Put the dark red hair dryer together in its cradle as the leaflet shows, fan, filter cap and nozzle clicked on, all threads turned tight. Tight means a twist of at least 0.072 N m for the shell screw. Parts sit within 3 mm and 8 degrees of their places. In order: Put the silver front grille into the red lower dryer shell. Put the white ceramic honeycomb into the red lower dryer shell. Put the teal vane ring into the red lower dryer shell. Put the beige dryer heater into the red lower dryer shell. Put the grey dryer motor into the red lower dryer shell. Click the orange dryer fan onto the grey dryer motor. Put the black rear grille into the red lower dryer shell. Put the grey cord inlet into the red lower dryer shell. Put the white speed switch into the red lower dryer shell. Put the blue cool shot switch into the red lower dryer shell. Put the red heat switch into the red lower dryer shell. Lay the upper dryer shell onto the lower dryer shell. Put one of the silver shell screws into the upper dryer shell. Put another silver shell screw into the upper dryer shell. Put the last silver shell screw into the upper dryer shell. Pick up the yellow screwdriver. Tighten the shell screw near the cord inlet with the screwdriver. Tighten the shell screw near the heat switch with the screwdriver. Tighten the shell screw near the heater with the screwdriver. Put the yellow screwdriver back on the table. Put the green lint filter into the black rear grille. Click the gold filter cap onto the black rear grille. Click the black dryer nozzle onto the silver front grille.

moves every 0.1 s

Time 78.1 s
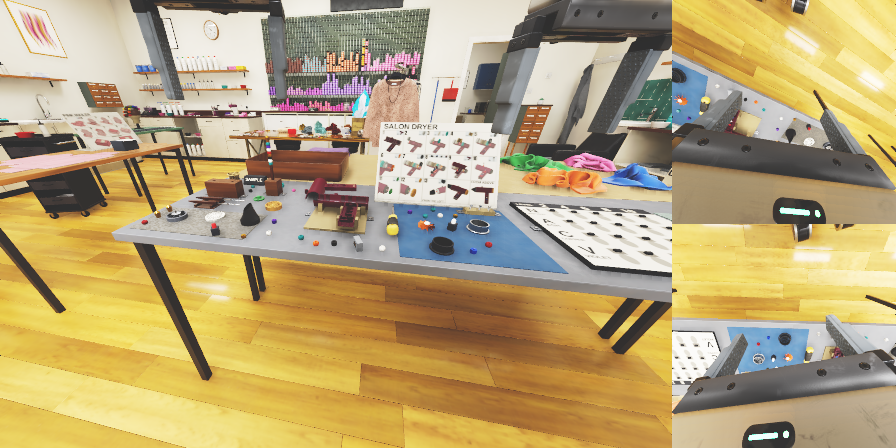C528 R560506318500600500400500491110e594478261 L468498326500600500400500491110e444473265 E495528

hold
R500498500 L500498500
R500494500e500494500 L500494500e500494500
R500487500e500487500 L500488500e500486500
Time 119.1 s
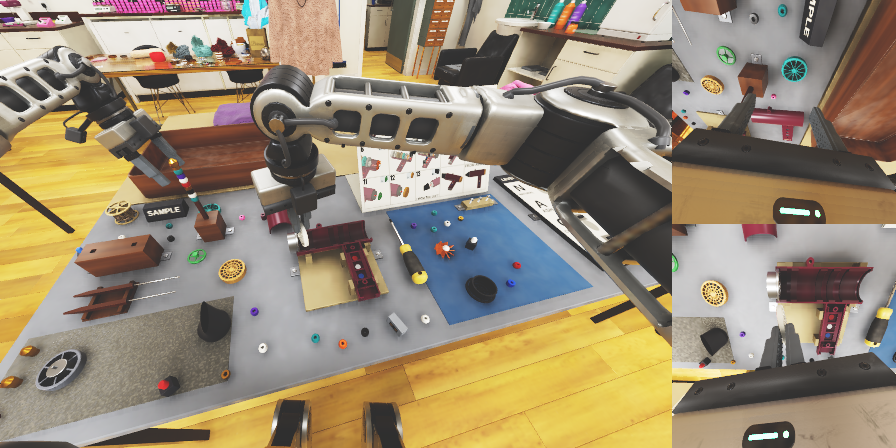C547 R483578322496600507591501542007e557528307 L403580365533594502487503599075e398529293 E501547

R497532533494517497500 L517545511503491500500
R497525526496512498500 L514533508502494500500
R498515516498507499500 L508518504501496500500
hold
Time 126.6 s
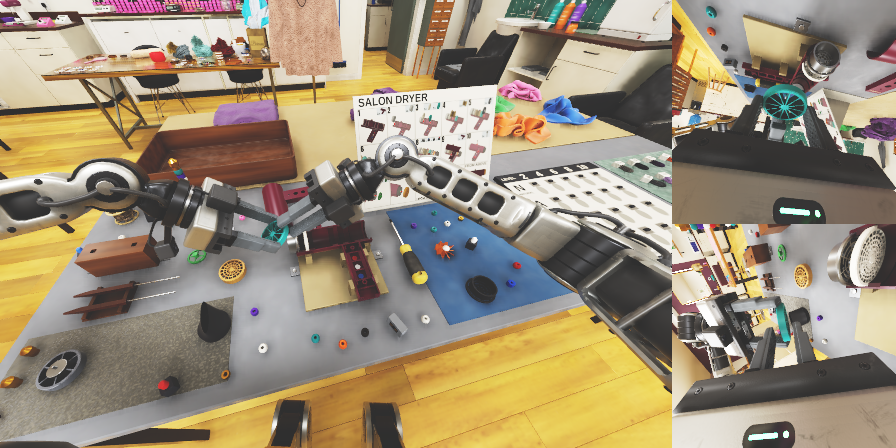C547 R476574317416550478549586513025e584561294 L473577317574564519475500597057e376535262 E501547

R493505498
hold
R499500500
R500499500500500500482
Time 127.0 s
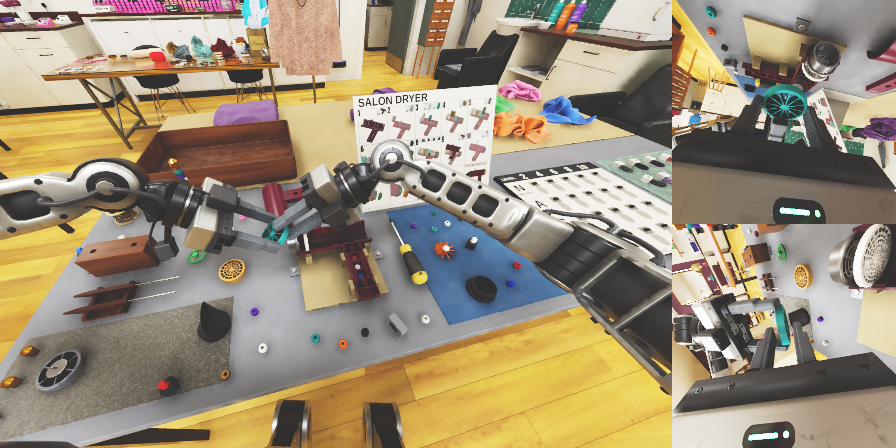C547 R475575317416550478549586512025e582562294 L473577317574564519476500597057e376535262 E501547

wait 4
R500500500500500500496
hold
hold
L500500500500500500518
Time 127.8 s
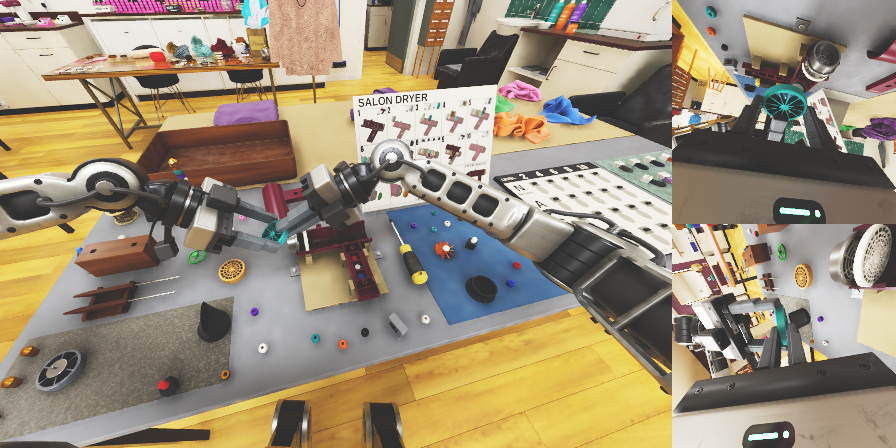C547 R475575317416550478549586512010e582562294 L473577317574564519476500597058e376535262 E501547

hold
hold
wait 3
L496497499
L490491498
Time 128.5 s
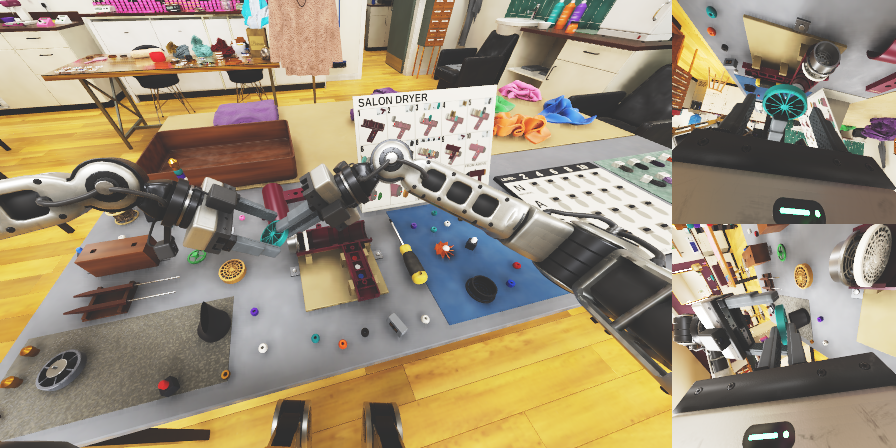C547 R475575317416550478549586512010e582562294 L472576317574564518476500597075e375535261 E501547

R500500501503499500500 L478486497501500501500
R502500502507496499500 L465483497502501502500
R504500503514491498500 L453487501503502504500
R506501505522486497500 L444496508504504507500
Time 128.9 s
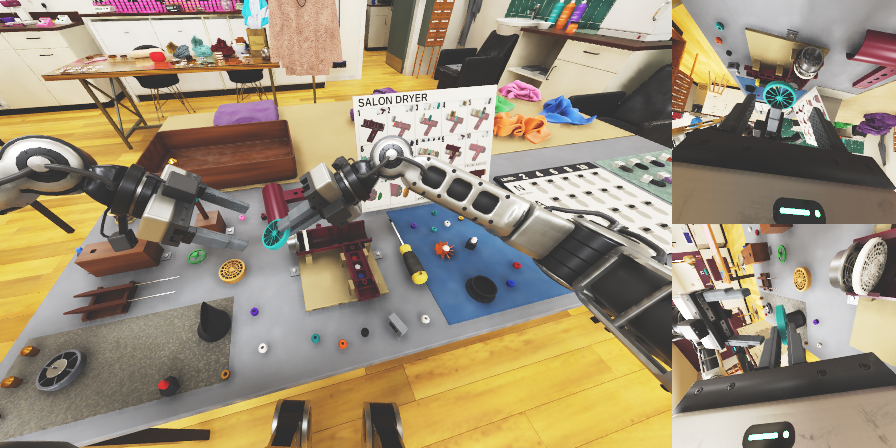C547 R476575318418554479549584525010e582561295 L458570316573566520477497597075e372532250 E501547

R508501507527483496500 L438504513505505509500
R509500508528481496500 L436508515506505511500
R509501508527479495500 L437511517507506513500
R509501508526477495500 L438513521508508516500
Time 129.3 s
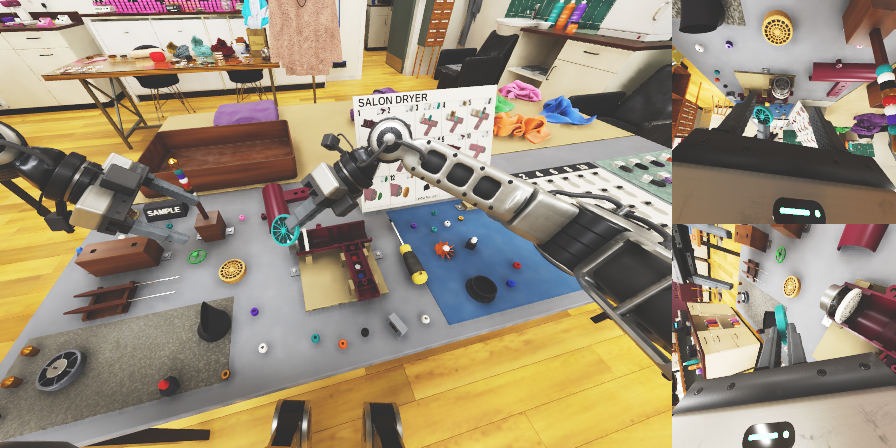C547 R479575321427566481540562567010e581556298 L432573322563575520486486598075e371530243 E501547

R509500508525477495500 L439515525509510519500
R509500507525476495500 L440517529509513522500
R509500507524475495500 L441518532509514525500
R510500508523474494500 L441519533509515526500
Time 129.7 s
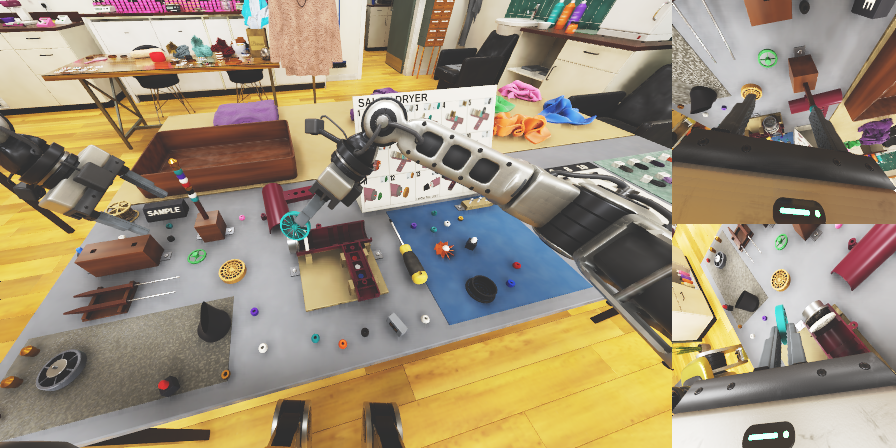C547 R483575324439578484513530595010e579550300 L406580333542588521510473596075e372532250 E501547

R510501508521473494500 L441518533508516526500e507503528
R509502508520472494500 L441518534507517526500e509502529
R509504507519472494500 L440517534505517527500e511502530
R510506507519471493500 L440517534504517527500e513502531
